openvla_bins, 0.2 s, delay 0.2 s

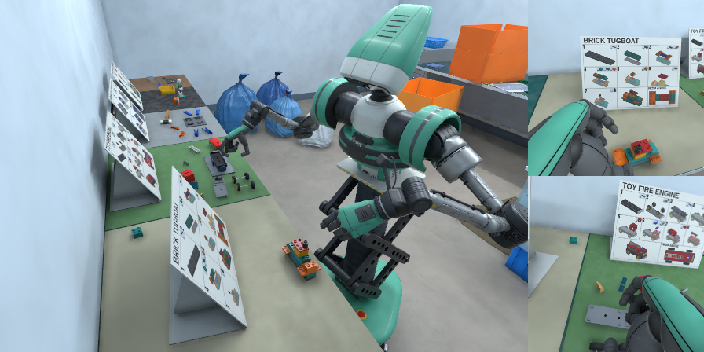R -117 -73 1299, 3 99 10, -100 3 -1, 30, tips 16 15 107, 16 78 108, 6 44 74, -10 40 66, -21 39 59. L 185 124 851, -27 39 88, 91 -21 37, 30, tips 15 -16 125, 15 -78 126, 6 -43 74, -10 -40 66, -21 -39 59. Base. Camera 754, 0 -86 -51

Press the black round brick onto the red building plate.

128 128 128 128 128 128 80 128 128 128 128 128 128 128 128 128 128 128 128 128 128 128 128 128 128 128 128 128 80 128 128 128 128 128 128 128 128 128 128 128 128 128 128 128 128 128 128
